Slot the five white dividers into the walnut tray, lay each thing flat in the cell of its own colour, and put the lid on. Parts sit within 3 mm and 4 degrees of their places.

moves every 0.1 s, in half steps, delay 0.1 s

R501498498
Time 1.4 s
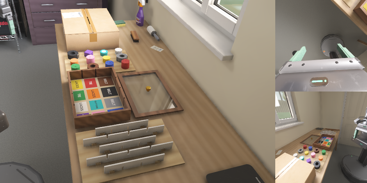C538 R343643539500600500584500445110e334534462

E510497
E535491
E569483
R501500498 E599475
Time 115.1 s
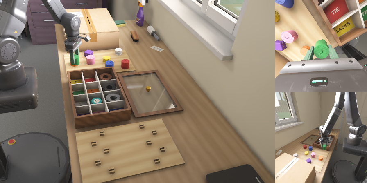C538 R424688551500600500478500402048e393544531

R532492390
R533500389
R533502389
R533502389
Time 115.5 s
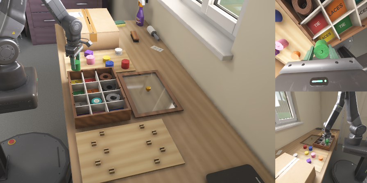C538 R431684528500600500478500402048e398540518

R530504396
R525508411
R519514434
R512520460
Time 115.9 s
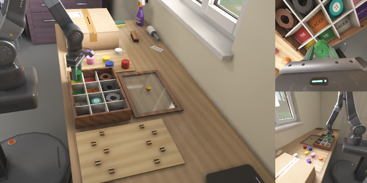C538 R437685506500600500478500402048e405540507

R507518479
hold
hold
hold
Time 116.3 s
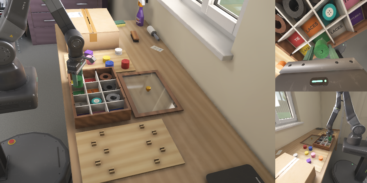C538 R439689500500600500478500402048e410542505

hold
hold
R497500501
hold
hold
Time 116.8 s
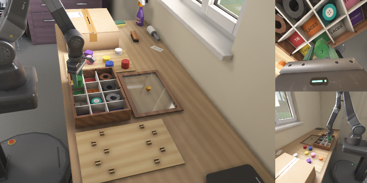C538 R439689500500600500478500402048e410542506

hold
R500508500
R498520499
R498534499
R498542499
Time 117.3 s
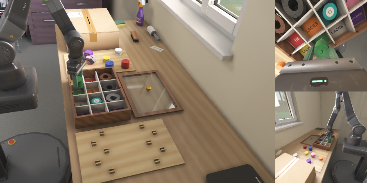C538 R438691500500600500478500402048e413543507

R500544500
R500544500
R498538499
R498532499
